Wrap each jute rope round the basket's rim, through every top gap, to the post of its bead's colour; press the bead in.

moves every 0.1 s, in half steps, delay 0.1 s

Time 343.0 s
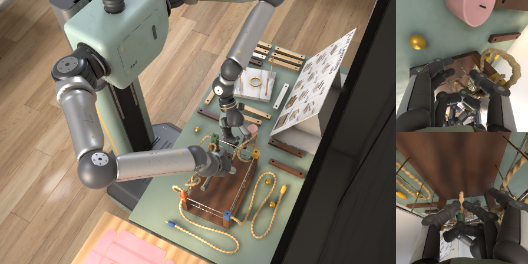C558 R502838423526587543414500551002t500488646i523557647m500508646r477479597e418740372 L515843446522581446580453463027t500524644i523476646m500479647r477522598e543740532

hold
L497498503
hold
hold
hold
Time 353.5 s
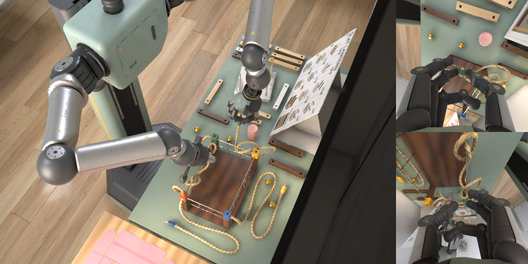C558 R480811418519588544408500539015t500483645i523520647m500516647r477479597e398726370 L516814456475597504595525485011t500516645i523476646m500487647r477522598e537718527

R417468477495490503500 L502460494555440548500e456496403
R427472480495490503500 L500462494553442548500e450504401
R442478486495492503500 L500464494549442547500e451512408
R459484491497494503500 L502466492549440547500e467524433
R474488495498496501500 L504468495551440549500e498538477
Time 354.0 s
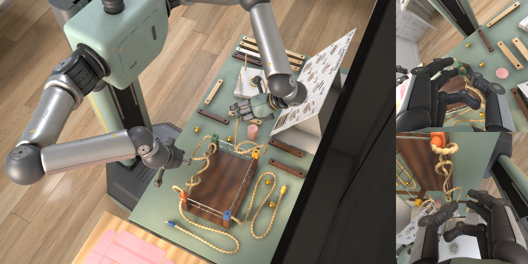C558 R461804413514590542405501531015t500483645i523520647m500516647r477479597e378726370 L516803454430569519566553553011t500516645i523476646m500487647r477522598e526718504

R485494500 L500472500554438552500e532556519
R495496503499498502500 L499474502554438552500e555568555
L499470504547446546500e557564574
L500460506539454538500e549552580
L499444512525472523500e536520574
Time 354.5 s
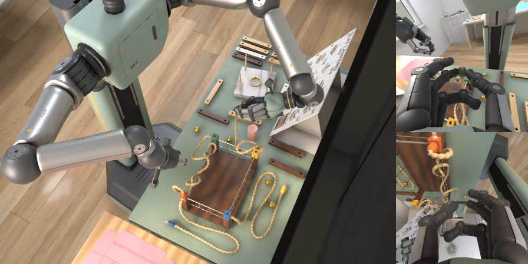C558 R459803412513590542404500529015t500483645i523520647m500516647r477479597e375726370 L516795452404527495504532595011t500516645i523476646m500487647r477522598e534731511

L499428518508490508500e522484564
R497498503 L500422521e511466551
L502426521500500500500t500503501
L502450515
L500480508
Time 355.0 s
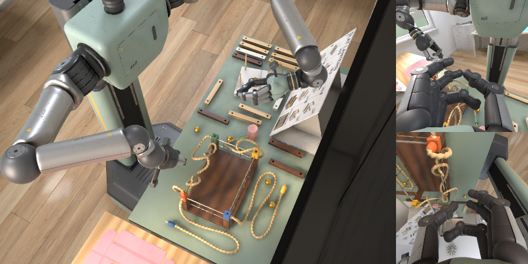C558 R458803412513590542404500529015t500483645i523520647m500516647r477479597e375726370 L517776456403521489494524597000t500512643i523476646m500494644r477522598e540728528

hold
hold
hold
hold
hold
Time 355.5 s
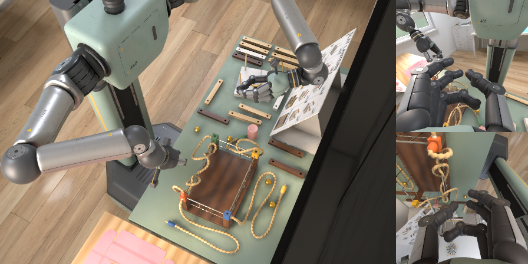C558 R459803412513590542404500529015t500483645i523520647m500516647r477479597e375726370 L517775457403521489494524597003t500516645i523476646m500495644r477522598e540726529

R499498504
hold
L497498503
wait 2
R515500506500502500500 L499522498481518485500
R533504509500504500500 L497544495465538470500e473460447
R539508509498504499500 L496550493459546462500e465452439
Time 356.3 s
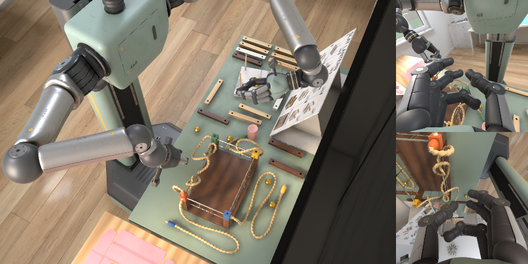C558 R461803413513590542405500530015t500483645i523520647m500516647r477479597e377726370 L517779456404527496505533594003t500516645i523476646m500495644r477522598e539725527

R539508511498504499500 L496550493459548462500e462454442
R536504512 L495550495459548462500e459456447
R536504512500504500500 L494548498457546461500e458454455
R539504511498504499500 L496544499457546461500
R539506511498504499500 L496540501459546462500
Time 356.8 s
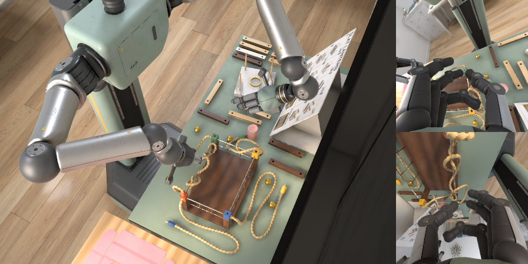C558 R473805415514590540406500534015t500483645i523520647m500516647r477479597e390723370 L516795455426565519562554557003t500516645i523476646m500495644r477522598e526708512

R538506513500504500500 L497536503459546462500
R538504513500506500500 L496530507459546462500e473454507
R538506513498504499500 L495526509459546462500e485462523
R539506511498504499500 L495526509457546461500e498470537
R538506513498504499500 L497528510456546463500e510482548
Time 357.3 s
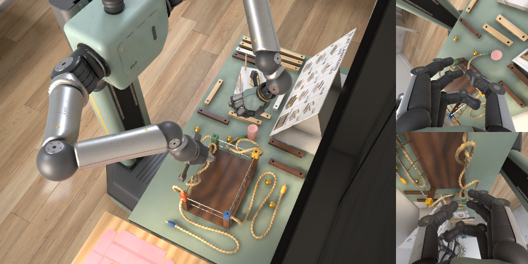C558 R482807417515591539407500537015t500483645i523520647m500516647r477479597e399723371 L516803455458590514591541508003t500516645i523476646m500495644r477522598e520698513

R538506513498504499500 L499528510458546464500e522496556
R539506511498504499500 L499528512459546462500e533512561
R539504509498504499500 L499530512460548464500e541528561
R539506511500504500500 L496542515471556476500e545550539
R538506513500504500500 L495554519487566488500e545568517
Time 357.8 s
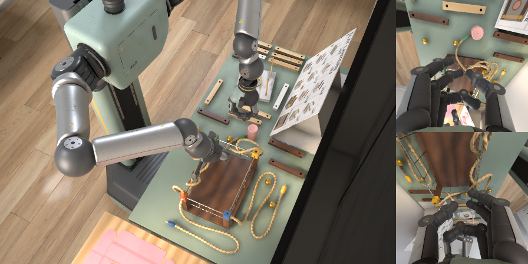C558 R493809419516591538408500540015t500483645i523520647m500516647r477479597e409723373 L516812458490599489590504457003t500516645i523476646m500495644r477522598e527698529

R539506511498504499500 L494564521497572495500e540572499
R535506508498504499500 L494560521501566498500e528560489
R521502506 L494538515501542498500e515538490
L496512507
L497498503500502500500
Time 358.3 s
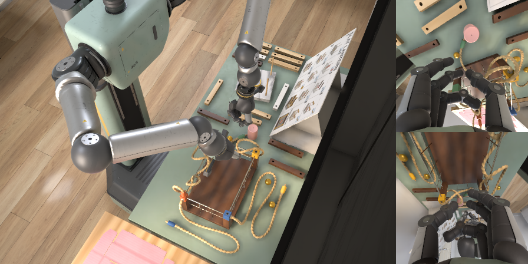C558 R502811421517591537410500543015t500483645i523520647m500516647r477479597e418723375 L515826462489599492557500418003t500516645i523476646m500495644r477522598e536713531

hold
hold
hold
hold
hold
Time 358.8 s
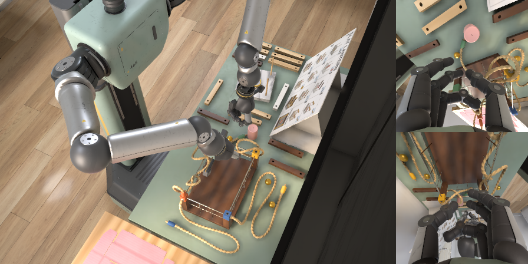C558 R502811421517591537410500543015t500483645i523520647m500516647r477479597e418723375 L515826462488599492557500418003t500516645i523476646m500495644r477522598e536713531

R498500499 L498498499
hold
hold
hold
Lt500505500m500492502
hold
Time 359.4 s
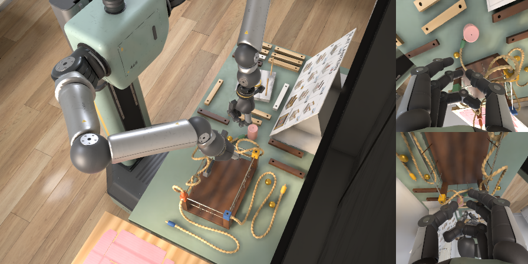C558 R502811421517591537410500543015t500483645i523520647m500516647r477479597e418723375 L515825462488599492557500418003t500516645i523476646m500495644r477522598e536713530

Lt500505500m500492502
Lm500492501
Lm500492501
hold
hold
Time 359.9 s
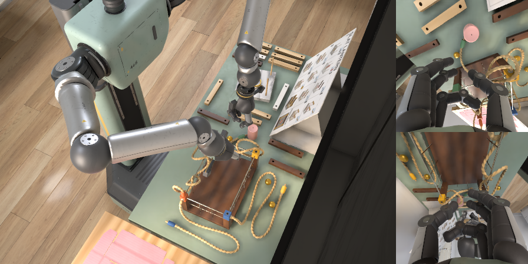C558 R502811421517591537410500543015t500483645i523520647m500516647r477479597e418723375 L515825462488599492557500418022t500521645i523476646m500482646r477522598e536713530

hold
hold
L525502492483478510500
L552504483468456520500e542574605
L564506485460446526500
L564510485460446526500
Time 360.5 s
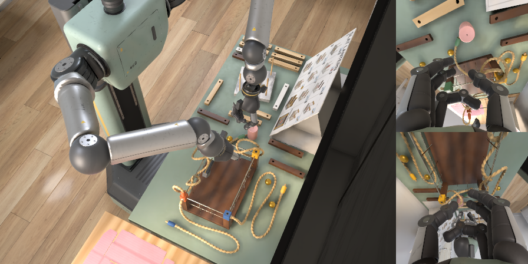C558 R501811421518591537410500543015t500483645i523520647m500516647r477479597e418724375 L520826459484596479569496428023t500521645i523476646m500481647r477522598e540720541

L555520480461450522500
L546532475463452521500
L542538474465452522500
L540538476468456520500
L523524485478474513500
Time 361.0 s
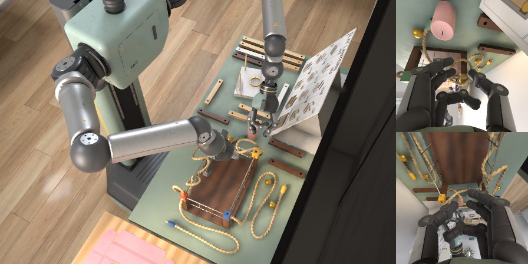C558 R502811421517591537410500543015t500483645i523520647m500516647r477479597e418724375 L535832452484578439595497470023t500521645i523476646m500481647r477522598e543742564

L506506493491490504500
R498498501
L494498498
hold
hold
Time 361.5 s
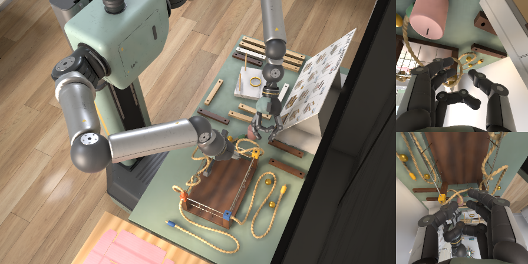C558 R502811421517591537410500543015t500483645i523520647m500516647r477479597e418724375 L538835450488571431598500482023t500521645i523476646m500481647r477522598e543748567

hold
L496498501
hold
hold
hold
L495504482
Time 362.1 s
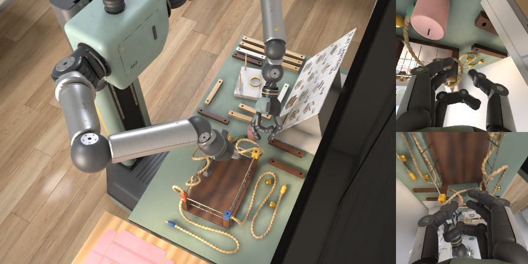C558 R502811421517591537410500543015t500483645i523520647m500516647r477479597e418724375 L538836450487571431598500482023t500521645i523476646m500481647r477522598e543748567

L493510465
L490512460e509506451
Re503494503 L492512462e504506455
L492508469e503506466
L494504478
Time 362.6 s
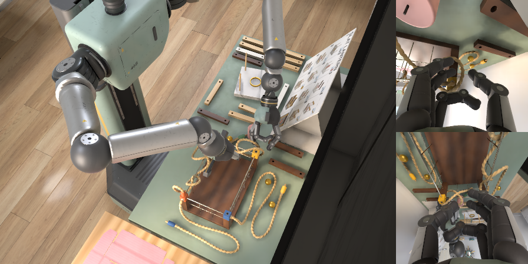C558 R502811421517591537410500543015t500483645i523520647m500516647r477479597e418723376 L537838441487571431598500482023t500521645i523476646m500481647r477522598e544749559

L495506488
hold
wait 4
L499498502
L499496502
hold
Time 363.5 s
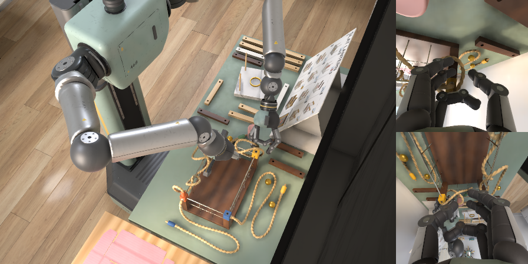C558 R502811421517591537410500543015t500483645i523520647m500516647r477479597e418723376 L536839439487571431598500482023t500521645i523476646m500481647r477522598e544750555

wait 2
Lt500491501m500507500
hold
Lt500491500m500507499
Lt500493499m500508498
Lm500508498
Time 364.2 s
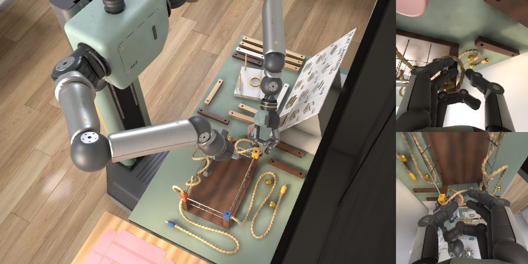C558 R502811421517591537410500543015t500483645i523520647m500516647r477479597e418723376 L536839439487571431598500482008t500513646i523476646m500487646r477522598e544750555

Lm500507498
Lm500505499
hold
hold
L500494515499500502500
L498490529
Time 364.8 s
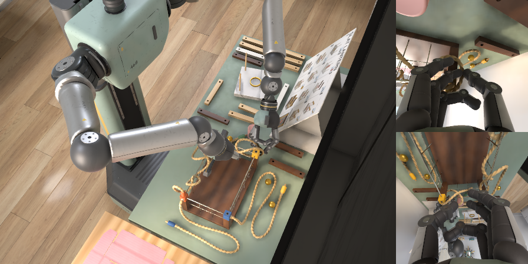C558 R502811421517591537410500543015t500483645i523520647m500516647r477479597e418723376 L536839439487571431598500482000t500511645i523476646m500494645r477522598e544750555

L493488533502502499500
L487488534504506499500
L481486532507512498500
L477488529507514498500
L485492519
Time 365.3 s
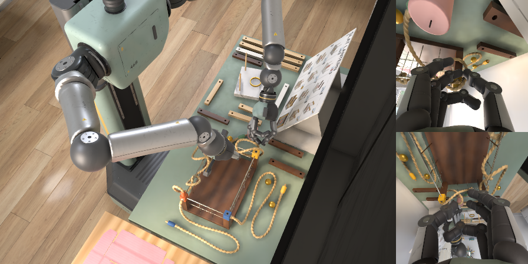C558 R502811421517591537410500543015t500483645i523520647m500516647r477479597e418723376 L534837447485573433597500477000t500511645i523476646m500495645r477522598e544747562

L494496507502502501500
hold
hold
hold
hold
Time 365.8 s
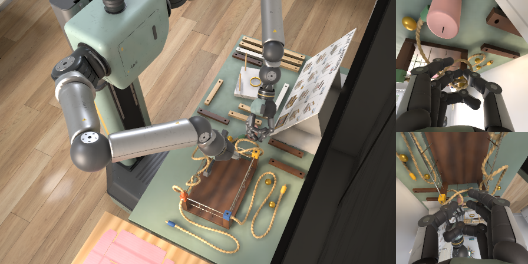C558 R502811421517591537410500543015t500483645i523520647m500516647r477479597e418723376 L532836449482574435597500474000t500511645i523476646m500495645r477522598e543746563

Lt500509500m500494501
hold
Lt500510500m500493501
Lt500506500m500493501
Lm500493501
Lm500493501
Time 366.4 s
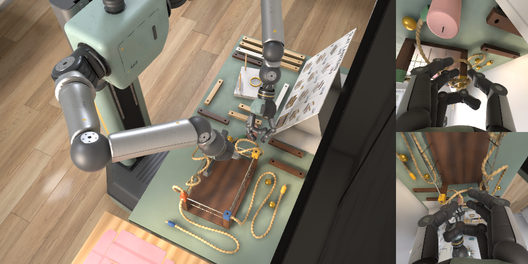C558 R502811421517591537410500543015t500483645i523520647m500516647r477479597e418723376 L532836449482574435597500474018t500521645i523476646m500485646r477522598e543746563

hold
hold
hold
L513504483496492501500
L526510466491486502500e504520476
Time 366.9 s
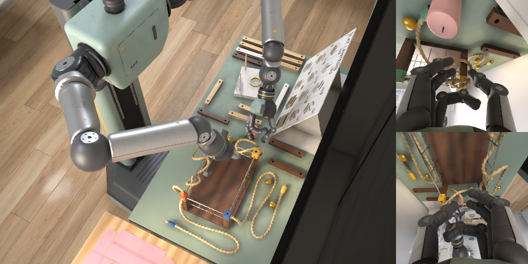C558 R502811421517591537410500543015t500483645i523520647m500516647r477479597e418723376 L532836449483574435597500474023t500521645i523476646m500481647r477522598e543746563

L521512462491488502500e504518470
L505510466
L496508468498496499500
L491508471
L495504482
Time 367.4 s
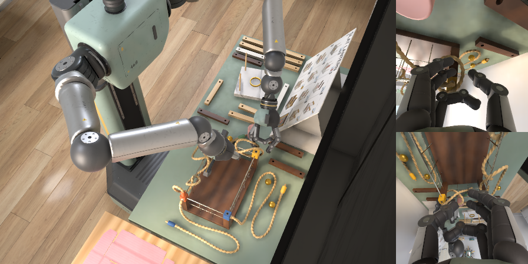C558 R502811421517591537410500543015t500483645i523520647m500516647r477479597e418723376 L536839439487571430598500482023t500521645i523476646m500481647r477522598e544750557

hold
hold
hold
Lt500491500m500507499
hold
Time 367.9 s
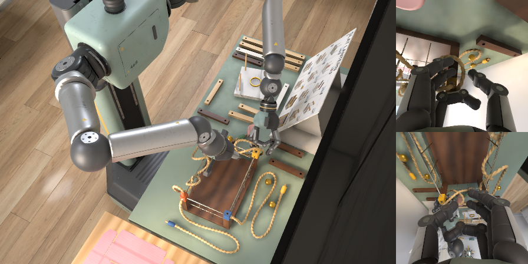C558 R502811421517591537410500543015t500483645i523520647m500516647r477479597e418723376 L536840438487571430598500482021t500520645i523476646m500482647r477522598e544751554

Lt500490500m500507499
Lt500493500m500507499
Lm500507499
Lm500507498
hold
Lm500506498
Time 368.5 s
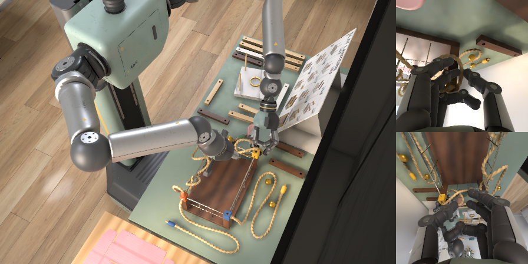C558 R502811421517591537410500543015t500483645i523520647m500516647r477479597e418723376 L536840437487571430598500482003t500511646i523476646m500490646r477522598e544750554

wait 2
L502494515
L502488530
L496484536502502499500
L486484536505506497500
L476484533507508498500
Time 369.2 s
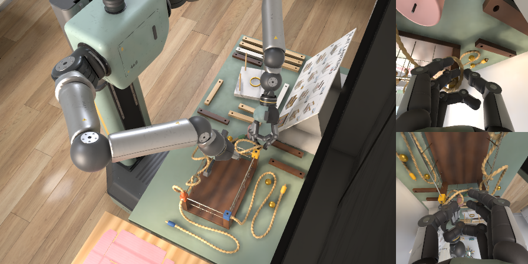C558 R502811421517591537410500543015t500483645i523520647m500516647r477479597e418723376 L535837443487571431598500481003t500511646i523476646m500490646r477522598e544749559

L471482531506508500500
L463480527509504498500e498476508
L459478522509502498500e499472502
L456478517509502498500
L456480517511500499500
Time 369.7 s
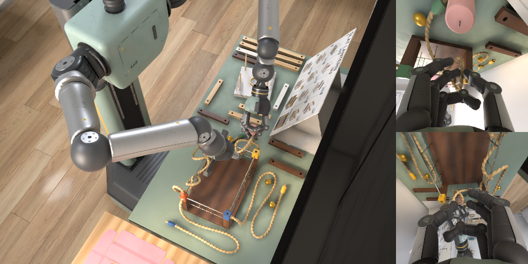C558 R502811421517591537410500543015t500483645i523520647m500516647r477479597e418723376 L526832451485577438597500477003t500511646i523476646m500490646r477522598e543742564

L456482511509500498500
L455486506507500498500
L455490504507500498500
L458490503507500498500
L475494501504500499500
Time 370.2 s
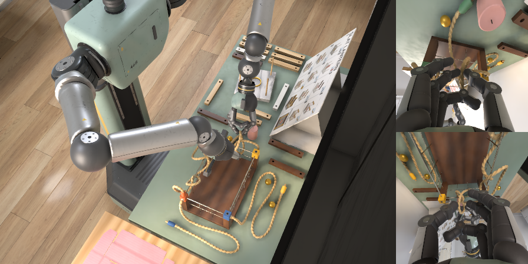C558 R502811421517591537410500543015t500483645i523520647m500516647r477479597e418723376 L515829453487581443597500477003t500511646i523476646m500490646r477522598e543739561

L491496502502500501500
hold
hold
L498502499
L500518500500504500500
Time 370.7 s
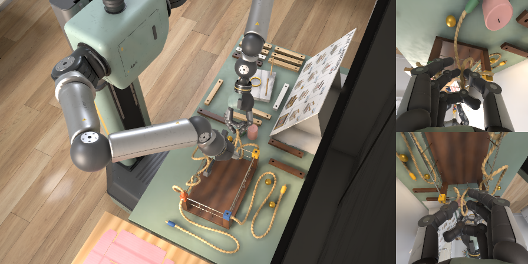C558 R502811421517591537410500543015t500483645i523520647m500516647r477479597e418723376 L513828453487582444597500477003t500511646i523476646m500490646r477522598e544738560

L502530499500508500500
L504522499
hold
hold
hold
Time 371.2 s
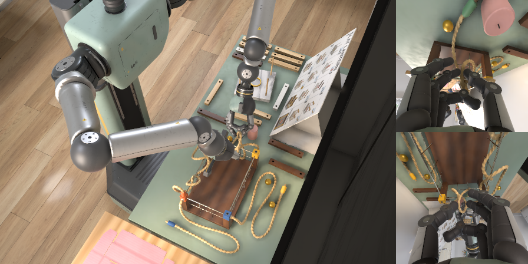C558 R502811421517591537410500543015t500483645i523520647m500516647r477479597e418723376 L514833453485582445596500473003t500511646i523476646m500490646r477522598e544741559

L498498501t500508499m500494500
hold
Lt500509499
Lm500493501
hold
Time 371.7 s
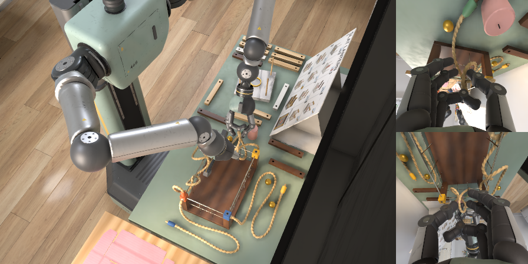C558 R502811421517591537410500543015t500483645i523520647m500516647r477479597e418723376 L514833453485582445596500474016t500519645i523476646m500485646r477522598e544741559

Lm500496500
hold
hold
hold
L505492518
L513484535502502499500e495486534
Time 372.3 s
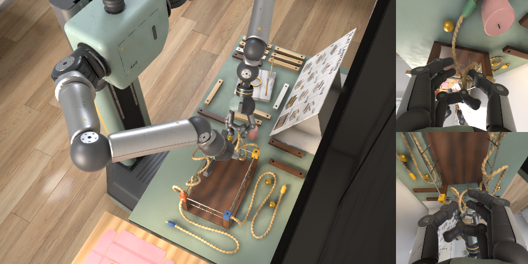C558 R502811421517591537410500543015t500483645i523520647m500516647r477479597e418723376 L514833453485582445596500473023t500521645i523476646m500480646r477522598e544741559

L514482539507508496500e494474521
L507484533517514490500
L500490529531524484500
L496494524541532478500
L500506521546532477500
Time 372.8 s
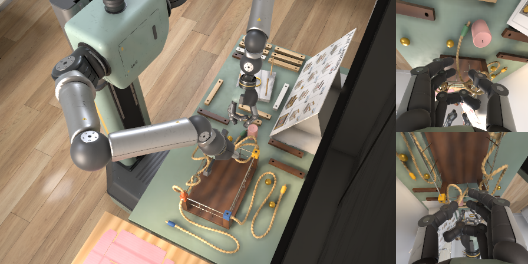C558 R502811421517591536410500543015t500483645i523520647m500516647r477479597e418723376 L517830463486591461592497460023t500521645i523476646m500480646r477522598e543733559

L503520518544532477500
L508536517541532478500e482472377
L510542515536528481500
L508528510522516487500
hold
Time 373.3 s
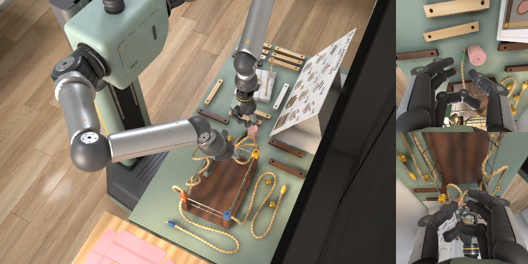C558 R502811421517591537410500543015t500483645i523520647m500516647r477479597e418722376 L520838468499600499577500436023t500521645i523476646m500480646r477522598e539723530

hold
L499498504
hold
hold
L498500499
